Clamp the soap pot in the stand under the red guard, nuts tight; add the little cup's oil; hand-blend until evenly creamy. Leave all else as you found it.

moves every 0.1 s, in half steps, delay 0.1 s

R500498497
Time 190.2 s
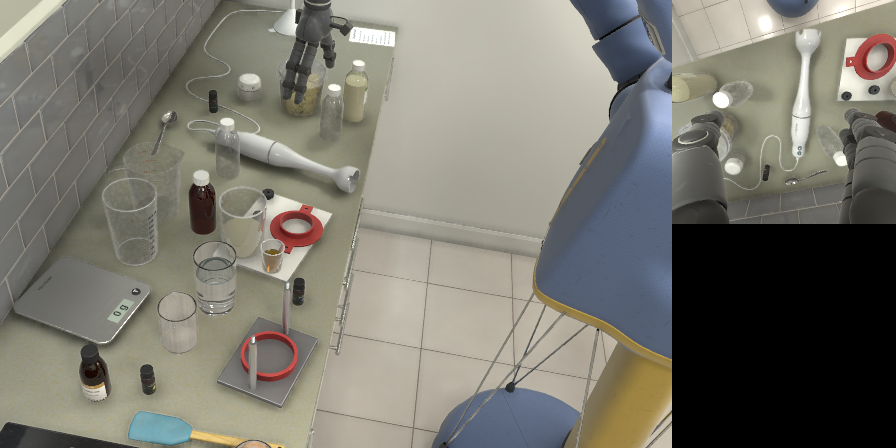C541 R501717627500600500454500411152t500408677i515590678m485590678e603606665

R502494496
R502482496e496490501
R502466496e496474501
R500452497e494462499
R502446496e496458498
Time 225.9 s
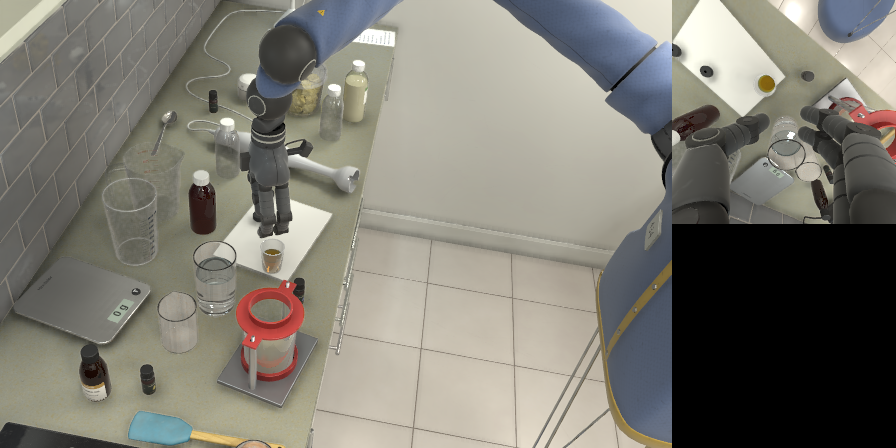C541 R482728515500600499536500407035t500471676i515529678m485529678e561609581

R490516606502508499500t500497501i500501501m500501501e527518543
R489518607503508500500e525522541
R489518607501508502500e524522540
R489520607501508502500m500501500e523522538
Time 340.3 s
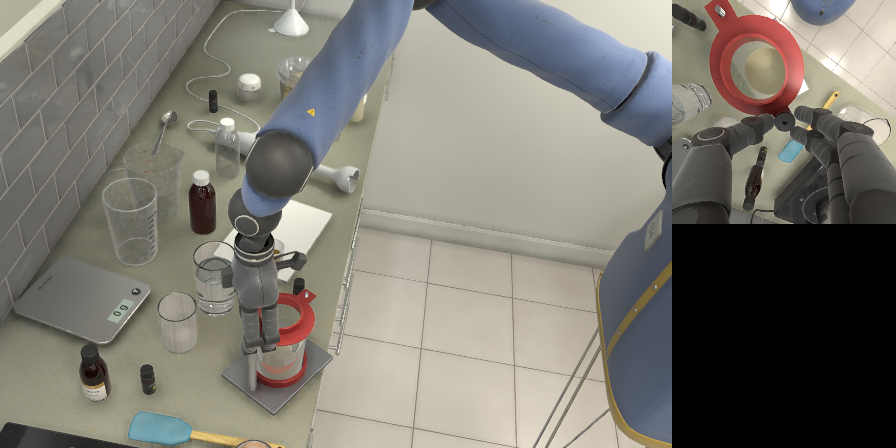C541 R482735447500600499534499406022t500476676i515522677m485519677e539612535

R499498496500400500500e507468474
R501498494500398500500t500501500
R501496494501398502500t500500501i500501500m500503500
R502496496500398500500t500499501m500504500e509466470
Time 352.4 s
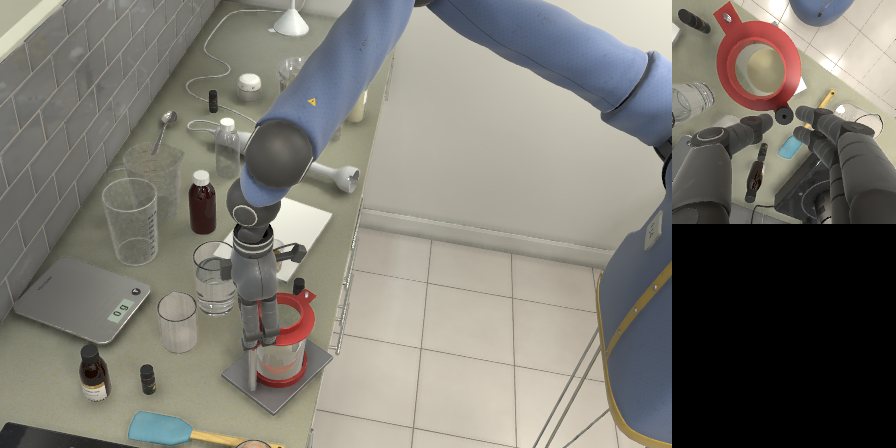C541 R482731447500600499533499406027t500474677i515524678m485524678e539611535

R505498503
hold
hold
hold
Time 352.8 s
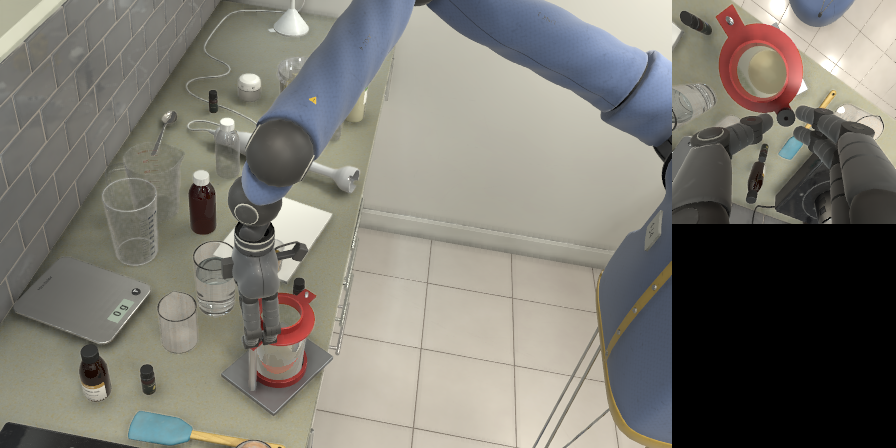C541 R482731448500600499533499406027t500474677i515524678m485524678e540611536

R502498496500460500500t500505500i500495500m500495500e503482485
R502498496500420500500
R502496496501402502500t500505500
R502498496501400502500t500505500i500495500m500495500
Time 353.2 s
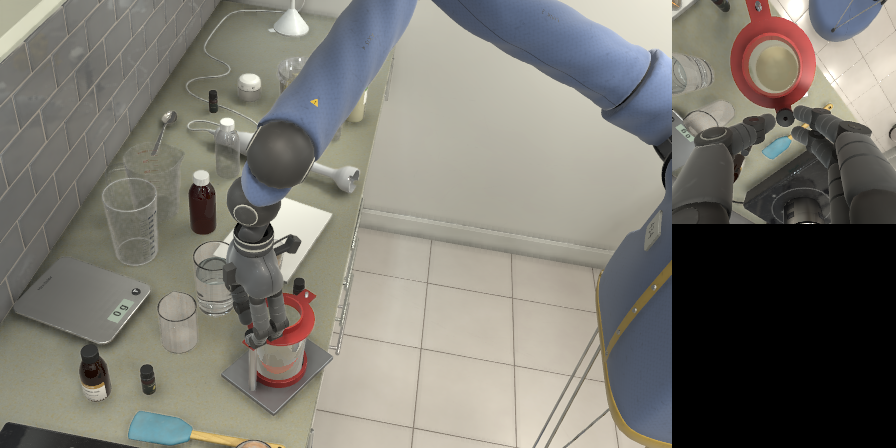C541 R482731448500600499565499424020t500478677i515520678m485520678e541607534

R500498497500400500500t500505500i500495500m500495500e509466472
R499496496500400500500t500505500i500495500
R502496496500402500500t500505500i500495500m500495500
R503498495500402500500t500505500i500495500m500495500e510470471
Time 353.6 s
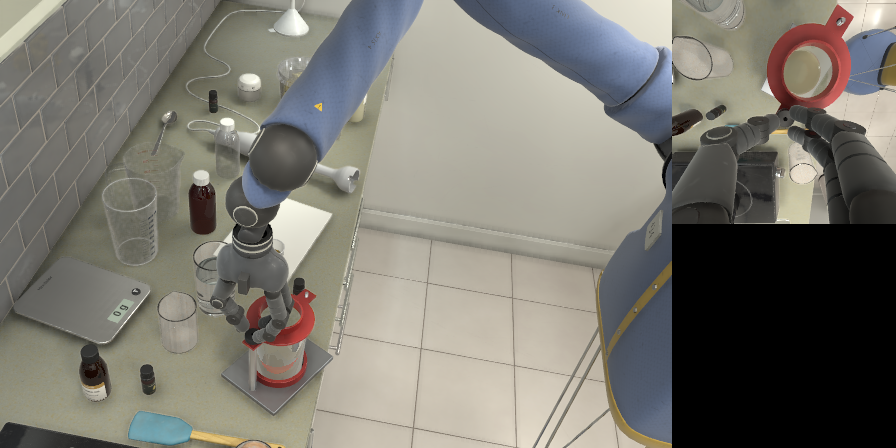C541 R482731448501600500599499487009t500484676i515515678m485516678e543599529

R502498496500400500500t500505500i500495500m500495500
R502496496500400500500t500505500i500495500m500495500
R502496496498400501500t500505500i500495500m500495500e514466466
R503498495498402501500t500501500i500499500m500499500
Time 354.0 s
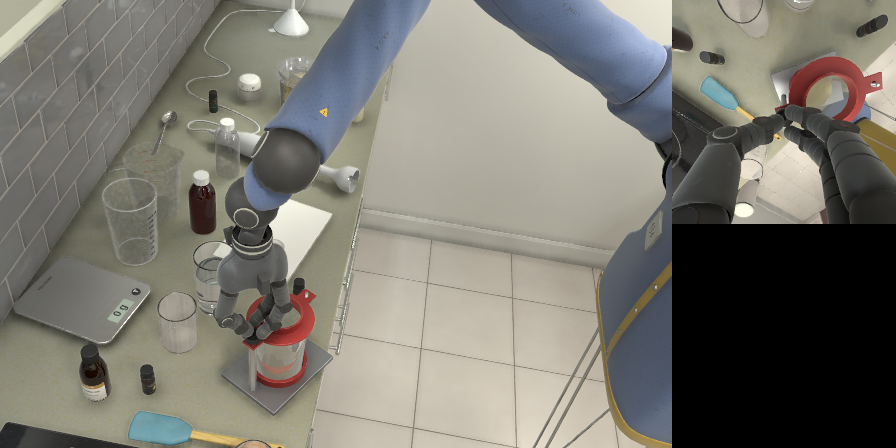C541 R482731447501600500583499556000t500490677i515510678m485510678e546592523

R503496497500402500500t500504499i500496499m500497499
R505498496500408500500t500507497i500494498m500494498
R503504497500440500500t500508497m500494498
R503512497500484500500i500495498m500495498e488522507
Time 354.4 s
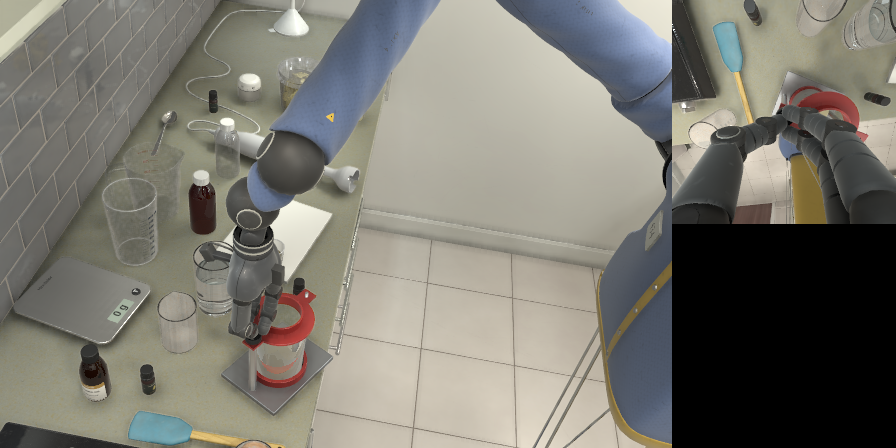C541 R482731447501600501530499595000t500493676i515506678m485507677e549584515

R500508497500540500500t500501500i500499500m500499500e475548536
R500506500500584500500t500502499i500497499m500498499e472558545
R498506501500606500500i500498499
R500508500500610500500t500503499i500497499m500497499
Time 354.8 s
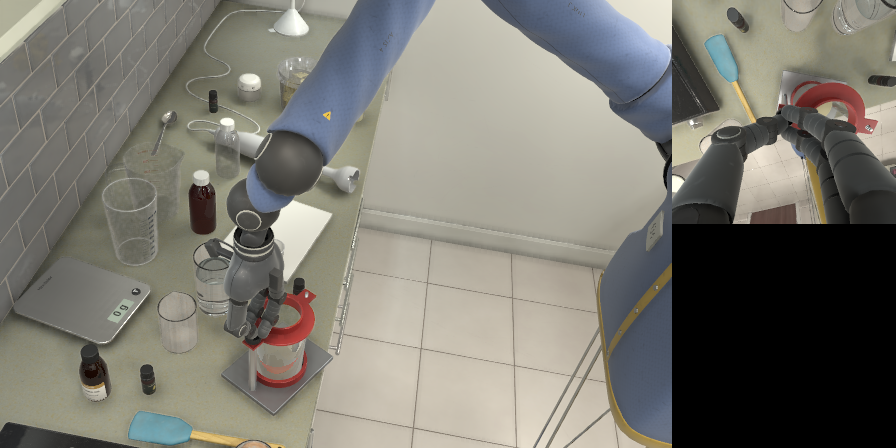C541 R482732447501600500560500580000t500494675i515506677m485507677e547590520

R500506500500610500500t500504499e477552532
R501506502502610499500i500496499m500496499
R501506502502610499500t500505498
R501508502502608499500t500504498e482552525
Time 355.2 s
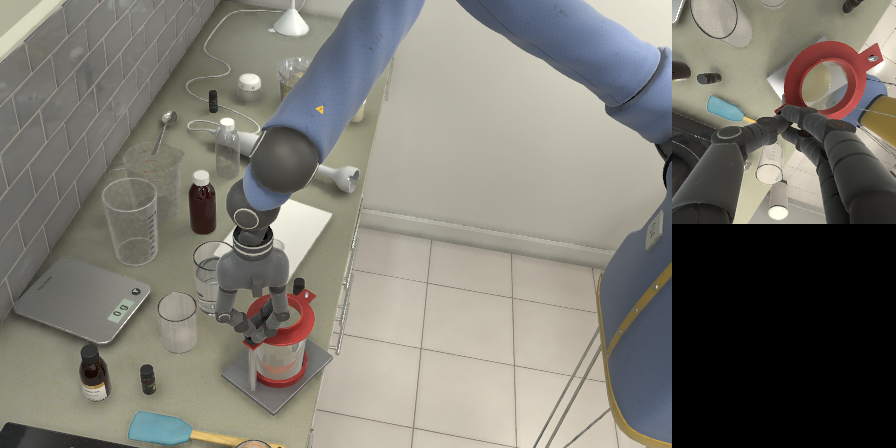C541 R482732447500600499599500514000t500494676i515506677m485506678e543599528

R504508502500604500500t500503499i500497499m500497499e485546523
R504508502500596500500e487540518
R504508502502592499500t500504499i500497499m500496499e490528510
R504508502502596499500e490530510
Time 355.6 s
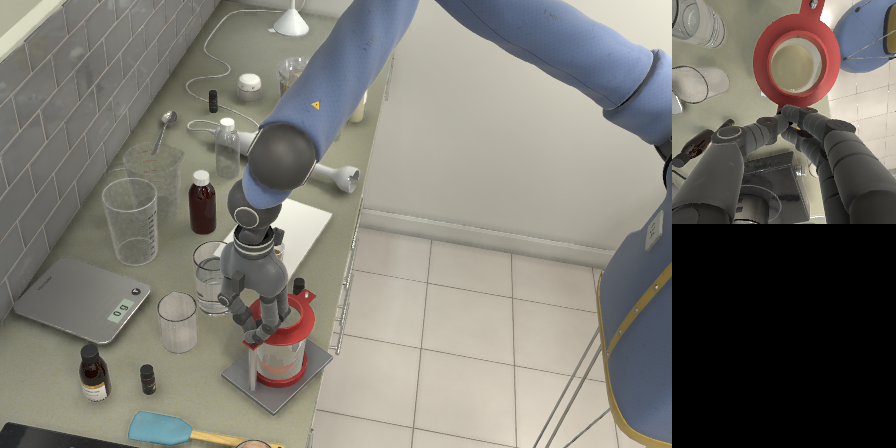C541 R482732448500600499584500446000t500494675i515506677m485506678e541606533

R506508501500602500500t500503499m500497499e489540514
R506508501500604500500t500502499i500497499e488546520
R506508501499604498500e487546516
R504508499500606497500
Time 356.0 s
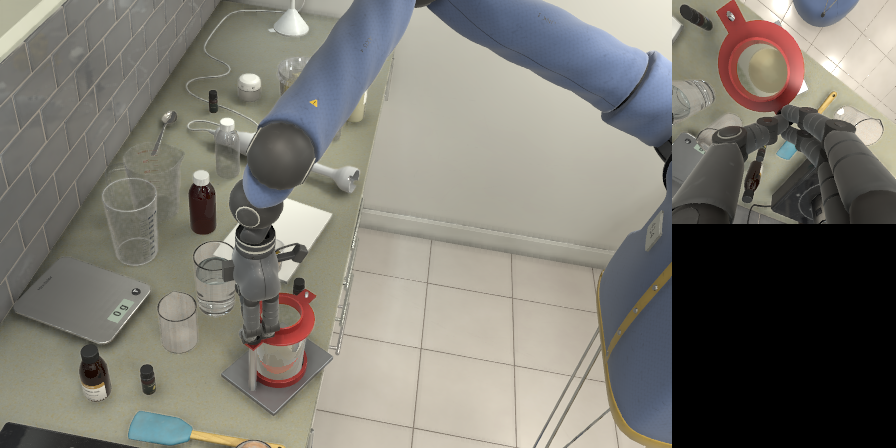C541 R482732448499600499527499404000t500494675i515506677m485506678e539612536

R504508499502606499500t500503499
R504508499500606500500m500496499e489544512
R504508499500606500500t500504499i500496499e490540510
R504508499500596500500e491538508
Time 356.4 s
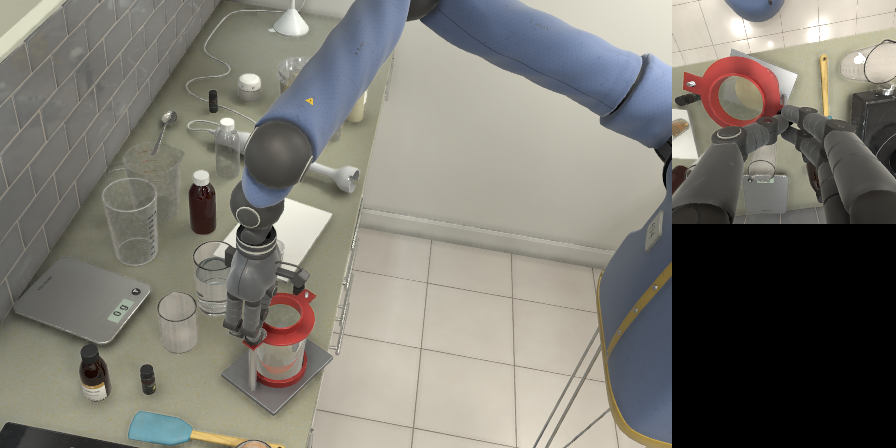C541 R482732448499600499454499411000t500494675i515506677m485506678e537619539

R503508497502560499500t500503499i500497499m500497499
Rt500501499i500498499m500498499
hold
R503508500500502500500t500503499i500497499m500497499
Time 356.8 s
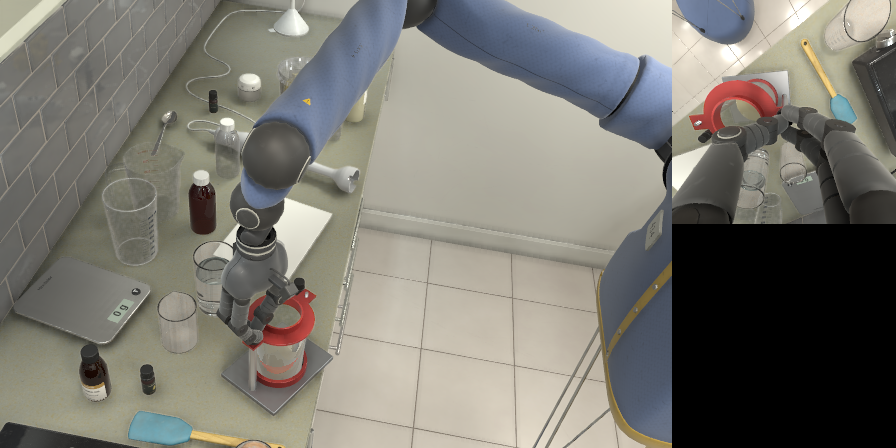C541 R483732448499600500427500432000t500494675i515506677m485506678e536623539

R503506500
R504502499t500499500i500501500m500500499e501498502
R504498499500492500500t500492500i500507500m500506500e505476493
R502496499500460500500t500488501i500510500m500510500e510460490
